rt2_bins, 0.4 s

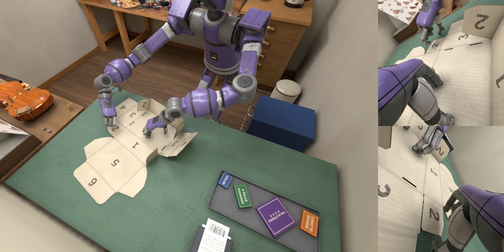R 696 -236 16, 39 -1 -92, 43 89 17, 34, tips 15 13 110, 16 81 110, 6 44 75, -10 40 66. L 599 -5 18, 0 1 -100, -57 82 1, 65, tips 15 -8 124, 21 -86 126, 4 -89 125, -13 -86 122. Base. Camera 933 406 747, -50 -33 -80, -55 83 0

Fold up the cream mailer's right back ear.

0 129 135 119 128 128 128 164 128 128 128 128 128 128 128 128 128 128 128 128 128 128 128 128 128 128 125 128 128 128 128 128 128 128 131 128 128 128 128 128 128 128
